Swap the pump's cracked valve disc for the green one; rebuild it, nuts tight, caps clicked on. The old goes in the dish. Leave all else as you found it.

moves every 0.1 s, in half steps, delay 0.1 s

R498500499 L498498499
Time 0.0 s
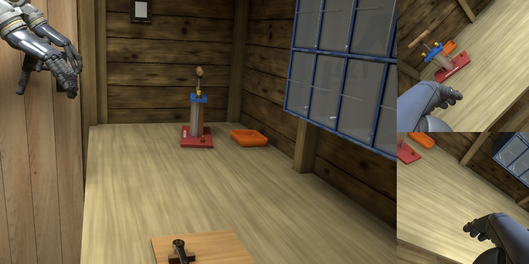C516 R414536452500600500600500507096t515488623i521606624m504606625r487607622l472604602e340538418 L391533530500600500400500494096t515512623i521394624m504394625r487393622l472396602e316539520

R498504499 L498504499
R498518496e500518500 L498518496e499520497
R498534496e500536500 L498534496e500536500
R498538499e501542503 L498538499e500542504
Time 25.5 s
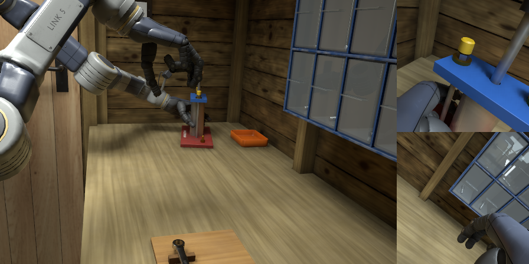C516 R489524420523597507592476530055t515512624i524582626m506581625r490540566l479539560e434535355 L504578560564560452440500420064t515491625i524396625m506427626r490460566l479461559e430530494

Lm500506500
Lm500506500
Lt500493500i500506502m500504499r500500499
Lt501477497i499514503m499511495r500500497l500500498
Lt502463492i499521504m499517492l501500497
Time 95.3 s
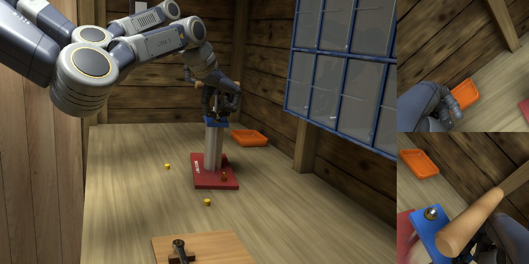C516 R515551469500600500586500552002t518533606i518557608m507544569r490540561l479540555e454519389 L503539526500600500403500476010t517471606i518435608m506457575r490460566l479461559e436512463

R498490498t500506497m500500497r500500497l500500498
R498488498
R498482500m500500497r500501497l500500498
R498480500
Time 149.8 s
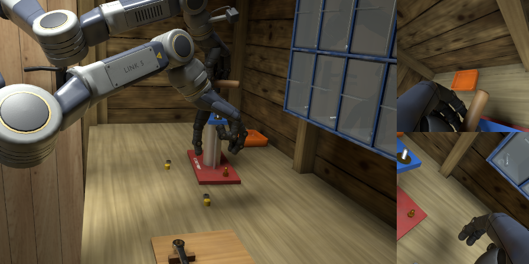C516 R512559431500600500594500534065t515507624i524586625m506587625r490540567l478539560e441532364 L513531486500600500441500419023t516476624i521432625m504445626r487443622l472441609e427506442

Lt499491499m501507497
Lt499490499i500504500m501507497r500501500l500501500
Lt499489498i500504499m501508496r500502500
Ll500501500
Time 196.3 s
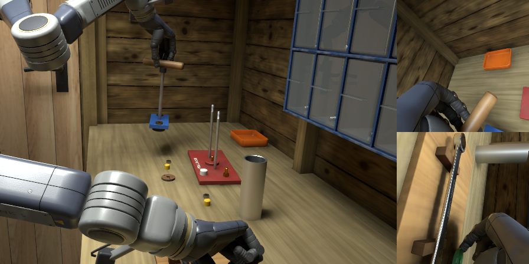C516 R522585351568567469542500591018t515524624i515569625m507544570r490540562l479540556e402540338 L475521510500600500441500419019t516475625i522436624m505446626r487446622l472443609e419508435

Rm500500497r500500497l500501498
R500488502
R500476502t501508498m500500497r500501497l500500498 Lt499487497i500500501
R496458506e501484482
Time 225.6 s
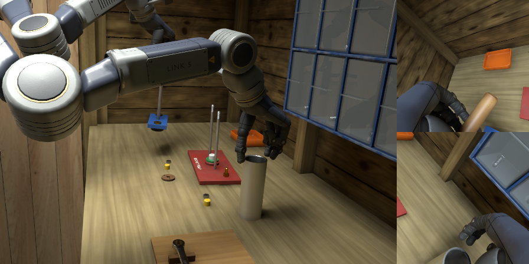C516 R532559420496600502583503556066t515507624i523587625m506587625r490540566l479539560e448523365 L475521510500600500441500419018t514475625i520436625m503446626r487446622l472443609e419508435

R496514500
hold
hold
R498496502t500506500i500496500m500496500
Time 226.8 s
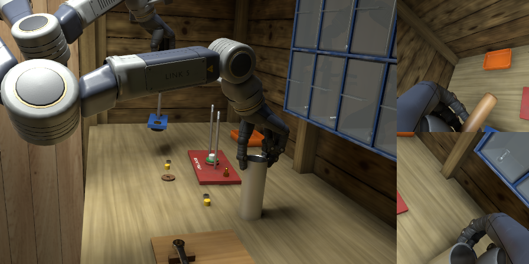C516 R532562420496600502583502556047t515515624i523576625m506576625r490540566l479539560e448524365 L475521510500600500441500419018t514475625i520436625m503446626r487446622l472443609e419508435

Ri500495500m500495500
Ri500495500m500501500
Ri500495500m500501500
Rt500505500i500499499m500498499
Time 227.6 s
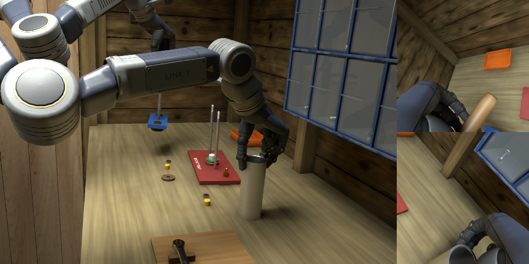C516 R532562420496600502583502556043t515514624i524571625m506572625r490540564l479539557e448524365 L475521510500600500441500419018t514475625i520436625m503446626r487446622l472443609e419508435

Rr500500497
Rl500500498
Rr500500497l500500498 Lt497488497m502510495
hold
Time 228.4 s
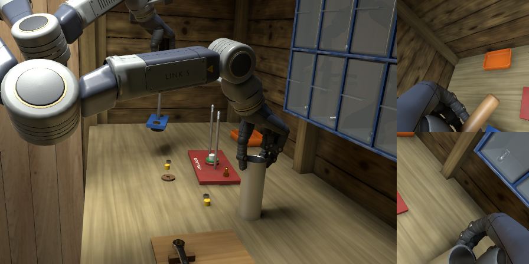C516 R532562420496600502583502556042t515514624i524571625m506572625r490541558l479541552e448524365 L475521510500600500441500419018t513475625i520437625m504445627r487446622l472443609e419508435

R498494500
R498486500
R498474502r499501499
R498462502
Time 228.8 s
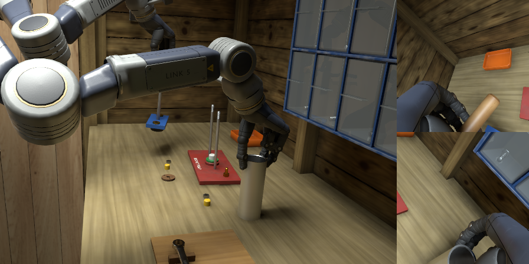C516 R532560420496600502583503556042t515514624i524571626m506572625r490542556l478542551e448523365 L475521510500600500441500419018t513475625i520437625m504445627r487446622l472443609e419508435

R494456504
R490454510e512480496
R481460525500496500500 Lt499488497m501510495
R464476549500494500500
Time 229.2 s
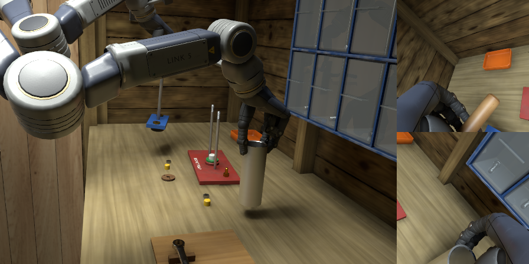C516 R531551422496600502583502556042t515514624i524571626m506572625r490542556l478542551e450520364 L475521510500600500441500419018t513475625i520437625m504445627r487446622l472443609e419508435

R454488564500492500500
R450494570500492500500
R450496570500492500500
R450496570500492500500e503502522
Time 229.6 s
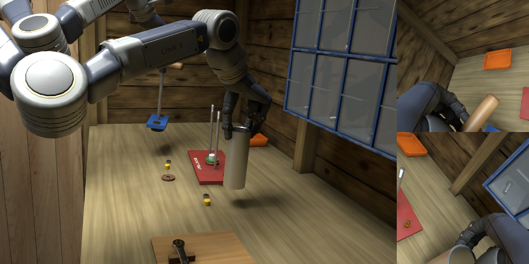C516 R522549436496600502579502561042t515514624i524571626m506572625r490542556l478542551e450523368 L475521510500600500441500419018t514474625i520437625m504445627r487446622l472443609e419508435

R450496568500492500500e505500522
R450496568500492500500e505502526
R450496570500490500500e507500532
R453494572500490500500e507498536 Lt500488497m501511494
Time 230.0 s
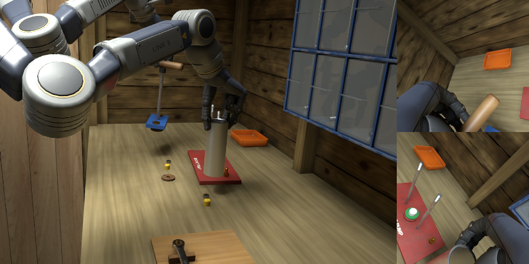C516 R511549451496600501575502566042t515514624i524571626m506572625r490542556l478542551e451523374 L475521510500600500441500419018t514474625i520437625m504445627r487446622l472443609e419508435

R459496573500494500500e509494540
R465496575500496500500e510490544
R471496577e512486552
R479496579e512482558
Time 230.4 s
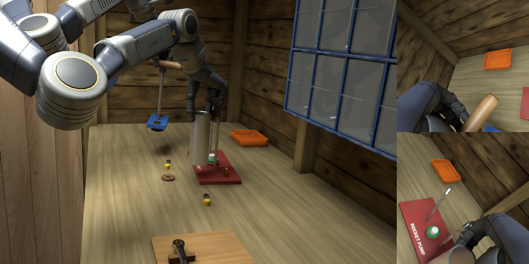C516 R503548467496600501572503569042t515514624i524571626m506572625r490542556l478542551e453521384 L475521510500600500441500419018t514474625i520437625m504445626r487446622l472443609e419508435

R491496576e510478558
R502498564e508476554
R512498546
R521498529t502516498r500501500
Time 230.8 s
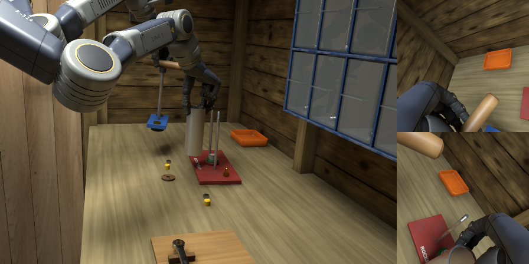C516 R502548482495600501572503569042t515514624i524571626m506572625r490542556l478542551e454516395 L475521511500600500441500419018t514474625i520437625m504445626r487446622l472443609e419508435

R530500515
R536498507
R536498503
R530498503
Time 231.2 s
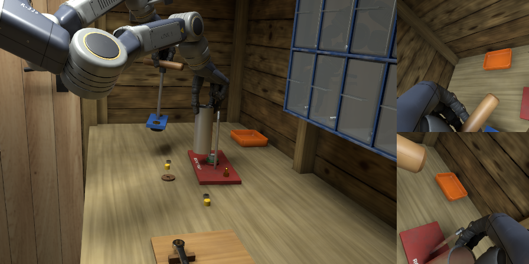C516 R509549486495600501572503569042t516514624i524571626m506572625r490543556l478542551e455512401 L475521510500600500441500419018t514474625i520437625m504445626r487446622l472443609e419508435

R524498503
R514498502
R506498500
R500498498
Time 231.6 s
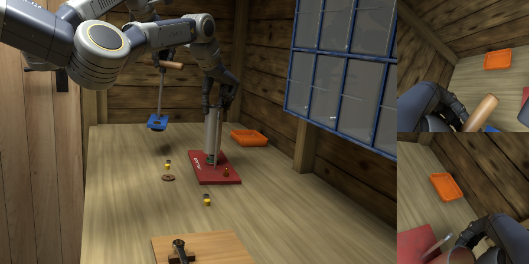C516 R514549487495600501572503569042t516514624i524571626m506572625r490543556l478542551e455510403 L475522510500600500441500419018t514474625i520437625m504445626r487446622l472443609e419508435

hold
hold
hold
hold
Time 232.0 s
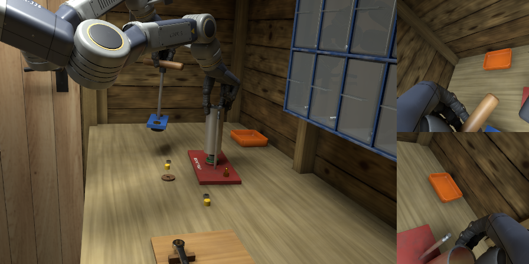C516 R515549487496600501572502569042t516514624i524571626m506572625r490543556l478542551e455510403 L475521510500600500441500419018t514474625i520437625m504445626r487446622l472443609e419508435

R498498496
hold
hold
hold
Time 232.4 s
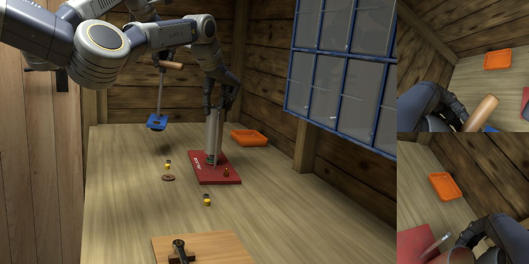C516 R515549486496600501572502569042t516514624i524571626m506572625r490543556l478542551e456510403 L475521510500600500441500419018t514474625i520437625m504445626r487446622l472443609e419508435

hold
hold
R498510502
R498520502
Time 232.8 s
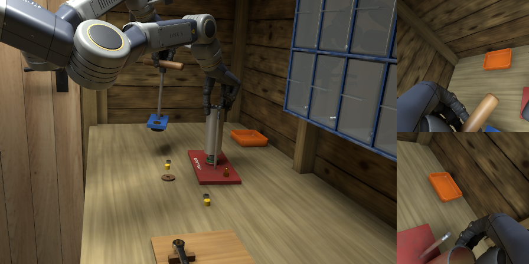C516 R515549487496600501572502569042t516514624i524571626m506572625r490543556l478542551e455511403 L475521510500600500441500419018t514474625i520437625m504445626r487446622l472443609e419508435

R498522502
R496516502
R496512500
R496512498
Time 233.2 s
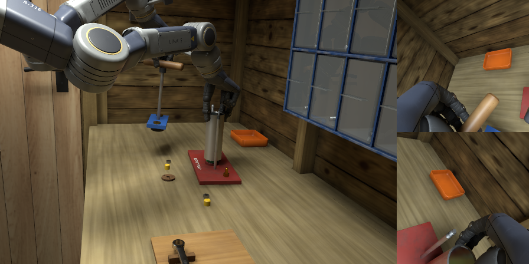C516 R515555487496600501572503569042t516514624i524571626m506572625r490543556l478542551e454512404 L475522510500600500441500419018t514474625i520437625m504445626r487446622l472443609e419508435

R498514498
R498514498
R496506500t500515498
Lt501488497i500500499m501511494
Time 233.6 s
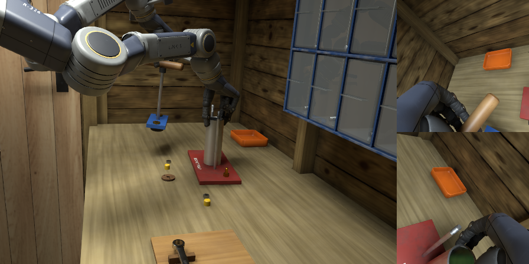C516 R515558487496600501572503569042t516514624i524571626m506572625r490543556l478542551e454514404 L475521510500600500441500419018t514474625i520437625m504445626r487446622l472443609e419508435

hold
hold
hold
hold
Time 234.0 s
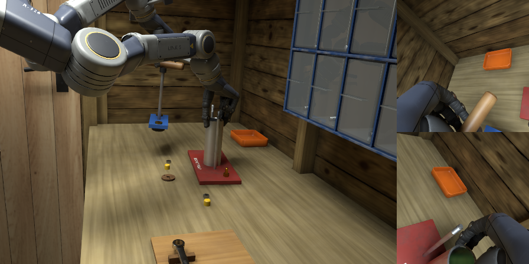C516 R515558487496600501572502569042t515514624i524571626m506572625r490543556l478542551e454514404 L475521510500600500441500419018t516474624i520436624m503446626r487446622l472443609e419508435

hold
R498496500 Lt498489497m501511494
hold
hold
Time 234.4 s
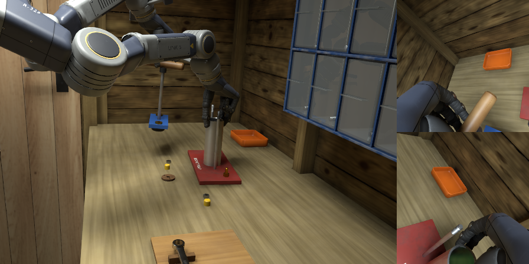C516 R515558487496600501572502569042t515514624i524571626m506572625r490543556l478542551e454513404 L475521510500600500441500419018t516474624i520436624m503446626r487446622l472443609e419508435

R498496498
hold
hold
Lt497489497i501502500m502511494
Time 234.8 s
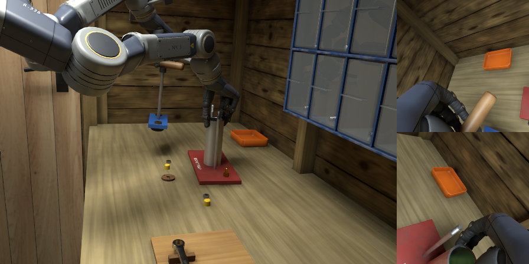C516 R515558487496600501572502569042t515514624i524571626m506572625r490543556l478542551e454513404 L475521510500600500441500419018t516474624i520436624m503446626r487446622l472443609e419508435

hold
hold
hold
hold
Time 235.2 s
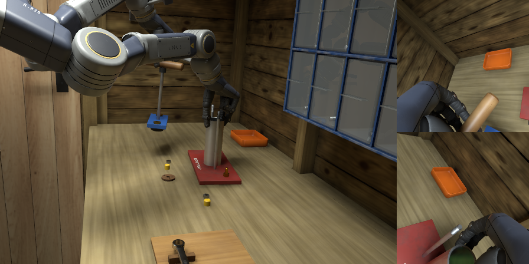C516 R515558487496600501572502569042t515514624i524571626m506572625r490543556l478542551e454513404 L475521510500600500441500419018t515475624i521437624m503446626r487446622l472443609e419508435

hold
hold
hold
hold
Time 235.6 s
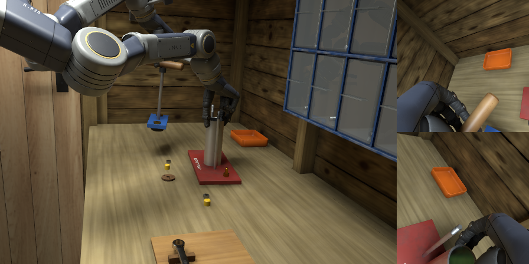C516 R515558487496600501572502569042t515514624i524571626m506572625r490543556l478542551e454513404 L475521510500600500441500419018t515475624i521437624m503446626r487446622l472443609e419508435

Rt500510499i499495499m500495499
Rt500502500i500499500m500499500
Rt500499500i500501500m500501500
Rt500498500i500503500m500502500
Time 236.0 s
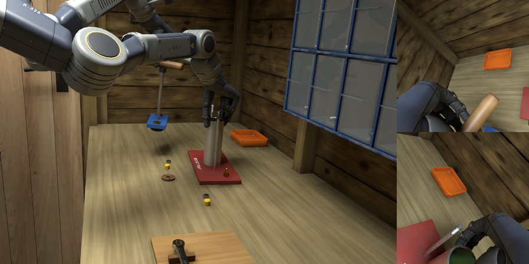C516 R515558487496600501572502569045t515513624i524572626m506573626r490543556l478542551e454513404 L475521510500600500441500419018t515475624i521437624m503446626r487446622l472443609e419508435

Rt500497500i500504500m500504500
Rt500495500i500507500m500507500r500499501l500500501
Rt500493500i500511500m500510500r500498504l500498504
Rt500496500r500499503l500499503
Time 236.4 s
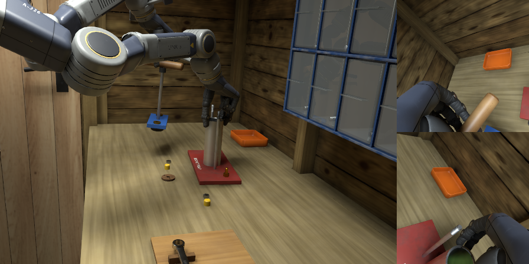C516 R515557487496600501572502569057t515508624i524579626m506580626r490542557l478541552e454513404 L475521510500600500441500419018t515475624i521437624m503446626r487446622l472443609e419508435

Rt500501500r500499506l501498505
Rl500500503
Rr500500504l500500503
Rr500500502l500500502
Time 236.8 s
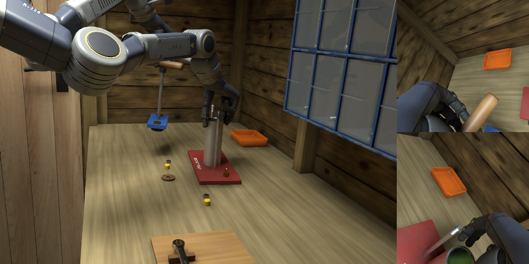C516 R515558487496600501572502569061t515509624i524585626m506584626r490541563l478540557e454513404 L475521510500600500441500419018t515475624i521437624m503446626r487446622l472443609e419508435

R496490500r500500502
R496462498l501500501
R496438494r500500502l501500501
R496436486r500499501e514474486 L498494498
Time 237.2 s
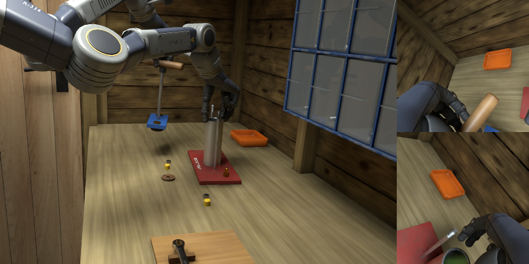C516 R515550487496600501572502569061t515509624i524585626m506584626r490541565l478540558e455511403 L475521510500600500441500419018t515475624i521437624m503446626r487446622l472443609e419508435

R493448474500502500500r500499501 L500492494
R490468452500504500500l500499501 L502488490500498500500
R486482433500506500500 L504482486
R485490421500508500500 L507476478500498498500
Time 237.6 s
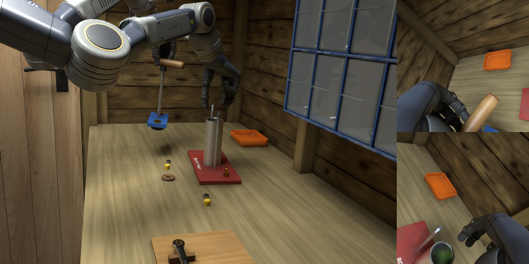C516 R513543477496600501574502567061t515509624i524585626m506584626r490540566l478539559e457512394 L476519509500600500442500419018t514475624i521437624m503446626r487446622l472443609e419507435

R485494419500508500500 L511472472500496498500
R485496419500508502500 L515466468500494496500
R485496423500506502500e488518440 L519462467500494496500
R484496431498506500500 L523458463500494496500
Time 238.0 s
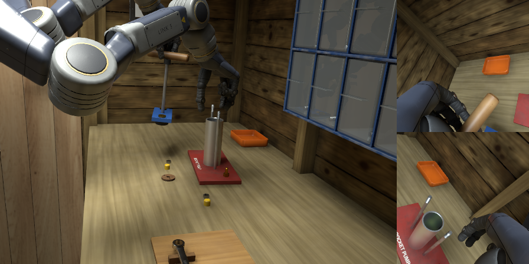C516 R510542459496600502578502563061t515509624i524585626m506584626r490540566l478539559e454518379 L480513502503600500445501417018t514475624i521437624m503446626r487446622l472443609e419504433

R488496444498506500500 L527456461500494496500
R491498462 L529458461500494498500
R495498478 L533462465500494498500
L537468469500494498500t499488497
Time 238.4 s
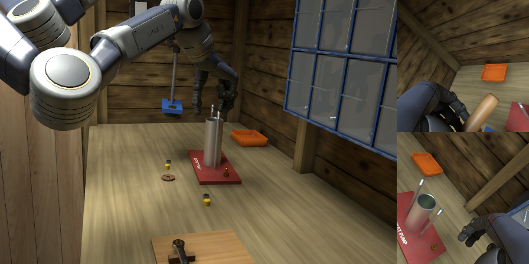C516 R509541450496600502579502561061t515509624i524585626m506584626r490540566l478539559e452521373 L487504493504600501449503414018t514475624i521437624m503446626r487446622l472443609e420499433

L539474475500496498500e514472504
R496498502 L543478479500498498500
R496498500 L545484482498498498500
L547488486
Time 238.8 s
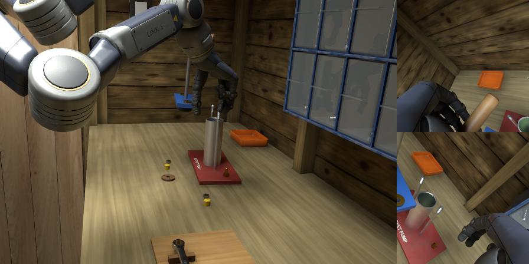C516 R509541450496600501579502561061t515509624i524585626m506584626r490540566l478539559e452521372 L497500488505600501451503413018t515475624i521437624m503446626r487446622l472443609e424493434

L546492490500500498500
L542496493
L538498495
L532498497
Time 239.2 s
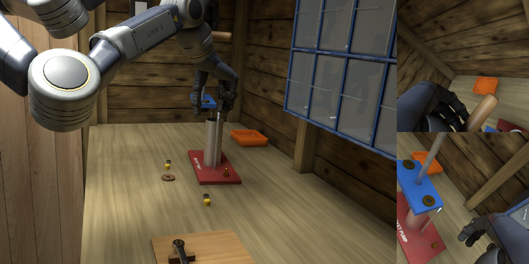C516 R509541450496600501579502561061t515509624i524585626m506584626r490540566l478539559e452521372 L507499486506600501451503413018t515475624i521437624m503446626r487446622l472443609e428490439

L524498497
L518498499
L512496500
L506496500
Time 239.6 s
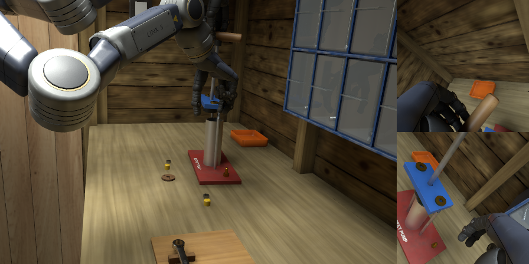C516 R509541450496600501579502561061t515509624i524585626m506584626r490540566l478539559e452521372 L512499486506600501451504413018t515475624i521437624m503446626r487446622l472443609e431489442

L502498500
hold
hold
hold
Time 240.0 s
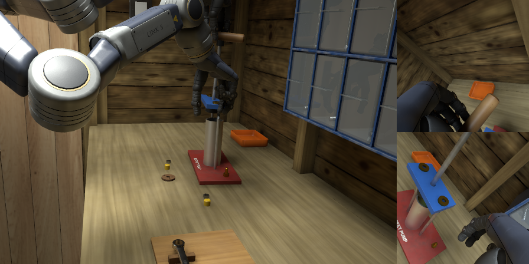C516 R509541450496600501579502561061t515509624i524585626m506584626r490540566l478539559e452521372 L513499486506600501451504413018t515475624i521437624m503446626r487446622l472443609e431489442

hold
hold
R498500502 L496496502
hold
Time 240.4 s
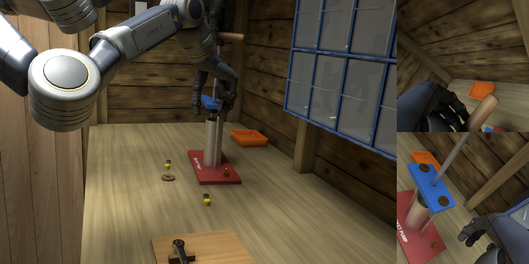C516 R509541450496600501579502561061t515509624i524585626m506584626r490540566l478539559e452521372 L513499486506600501451504413018t515475624i521437624m503446626r487446622l472443609e431489442

hold
hold
hold
Lt500488498
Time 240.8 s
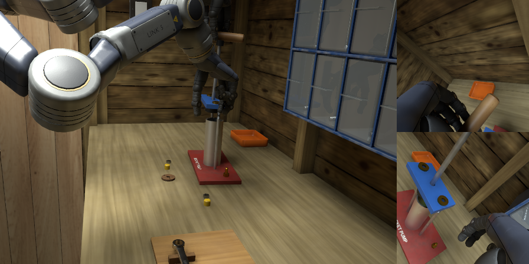C516 R509542450496600501579502561061t515509624i524585626m506584626r490540566l478539559e452521373 L513499486506600501451504413018t515475624i521437624m503446626r487446622l472443609e431489442

L496498502
hold
hold
hold
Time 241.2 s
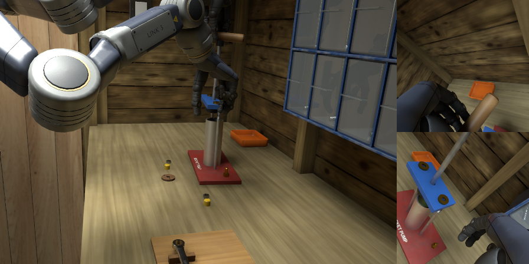C516 R509542450496600501579502561061t515509624i524585626m506584626r490540566l478539559e452521373 L513499486506600501451504413018t515475625i521437624m503446626r487446622l472443609e431489442

hold
hold
hold
hold
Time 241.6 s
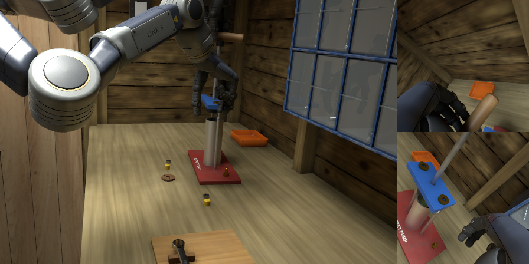C516 R509542450496600501579502561061t515509624i524585626m506584626r490540566l478539559e452521373 L513500486506600501451504413018t515475625i521437624m503446626r487446622l472443609e431489442

hold
hold
hold
hold
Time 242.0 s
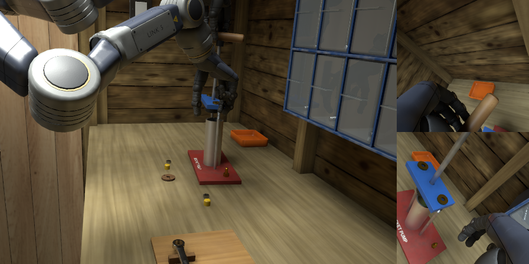C516 R509542450496600501579502561061t515509624i524585626m506584626r490540566l478539559e452521373 L513500486506600501451504413018t515475625i521437624m503446626r487446622l472443609e431489442

hold
hold
hold
hold
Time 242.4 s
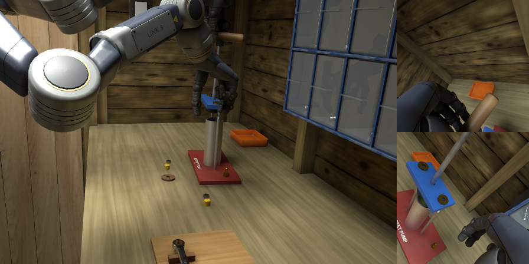C516 R509542450496600501579502561061t515509624i524585626m506584626r490540566l478539559e452521373 L513500486506600501451504413018t515475625i521437624m503446626r487446622l472443609e431489442

hold
L498498502
L498500502
L500504502
